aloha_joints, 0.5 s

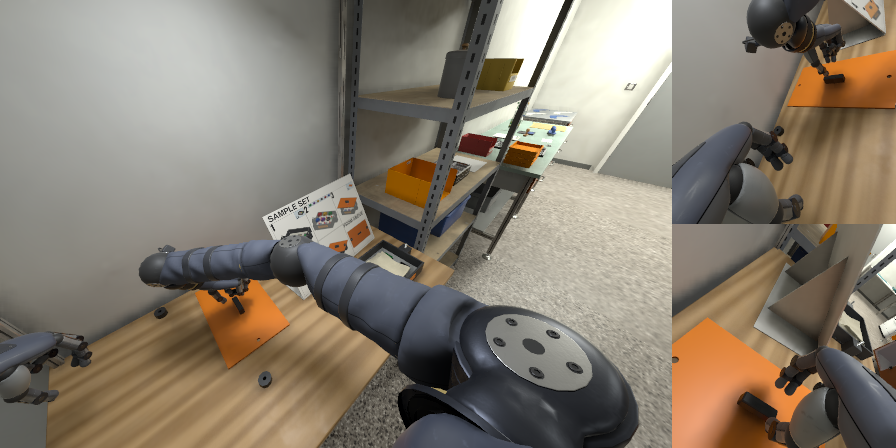R joints 77 -2 -93 44 57 -106 135, 628 -90 80, -1 0 -100, 1 -100 0, 34, tips 15 22 124, 24 72 125, 6 71 125, -10 40 66, -21 39 60. L joints 71 57 -72 104 78 -57 4, 557 208 179, 0 0 -100, -75 67 0, 37, tips 15 -21 124, 24 -72 126, 6 -73 125, -10 -40 66, -21 -39 59. Torso joints 761. Base. Head -41 36. Camera 117 -55 638, 61 -53 -59, -65 -76 0
[1.244, 1.001, -1.258, 1.822, 1.368, -1.001, 0.067, 0.38, 0.015, -0.021, 0.124, 0.024, -0.072, 0.126, 0.006, -0.073, 0.125, -0.010, -0.040, 0.066, -0.021, -0.039, 0.059, 1.345, -0.032, -1.620, 0.766, 0.996, -1.855, 2.356, 0.36, 0.015, 0.022, 0.124, 0.024, 0.072, 0.125, 0.006, 0.071, 0.125, -0.010, 0.040, 0.066, -0.021, 0.039, 0.060, 0.761, 0.000, 0.000, 0.000, -0.707, 0.630]

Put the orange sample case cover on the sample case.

[1.244, 1.001, -1.258, 1.821, 1.369, -1.001, 0.067, 0.38, 0.015, -0.021, 0.124, 0.024, -0.072, 0.126, 0.006, -0.072, 0.125, -0.010, -0.040, 0.066, -0.021, -0.039, 0.059, 1.330, -0.038, -1.622, 0.754, 0.984, -1.839, 2.358, 0.35, 0.015, 0.023, 0.124, 0.024, 0.072, 0.125, 0.006, 0.070, 0.125, -0.010, 0.040, 0.066, -0.021, 0.039, 0.059, 0.761, 0.000, 0.000, 0.000, -0.707, 0.630]
